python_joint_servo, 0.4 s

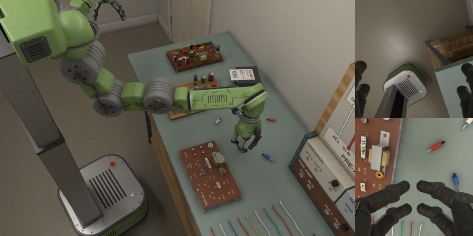R joints 40 19 67 15 39 -123 3, 484 -560 145, -1 -7 -100, 100 -4 -1, 8, tips 18 -12 144, 18 12 144, -18 12 144, -18 -11 144. L joints 35 -11 96 26 122 145 -129, 442 446 190, 0 0 -100, 80 -60 0, 126, tips 18 74 147, 18 -74 147, -18 -74 147, -18 74 147. Torso joints 781. Base. Camera -102 -962 1124, 36 52 -77, 82 -58 -1
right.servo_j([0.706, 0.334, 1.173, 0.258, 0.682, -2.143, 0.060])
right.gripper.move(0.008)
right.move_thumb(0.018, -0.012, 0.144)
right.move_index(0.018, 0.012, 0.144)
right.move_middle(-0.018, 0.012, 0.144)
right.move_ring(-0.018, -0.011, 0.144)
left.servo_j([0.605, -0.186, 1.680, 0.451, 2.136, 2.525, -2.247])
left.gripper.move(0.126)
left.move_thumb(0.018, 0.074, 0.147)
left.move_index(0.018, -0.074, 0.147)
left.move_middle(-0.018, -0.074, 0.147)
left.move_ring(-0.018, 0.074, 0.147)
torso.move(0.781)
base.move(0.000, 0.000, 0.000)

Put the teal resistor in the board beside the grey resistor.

right.servo_j([0.560, 0.677, 0.720, 0.305, 0.640, -2.033, -0.134])
right.gripper.move(0.018)
right.move_thumb(0.018, -0.017, 0.146)
right.move_index(0.018, 0.017, 0.147)
right.move_middle(-0.018, 0.017, 0.147)
right.move_ring(-0.018, -0.017, 0.147)
left.servo_j([0.607, -0.194, 1.685, 0.447, 2.148, 2.510, -2.237])
torso.move(0.784)
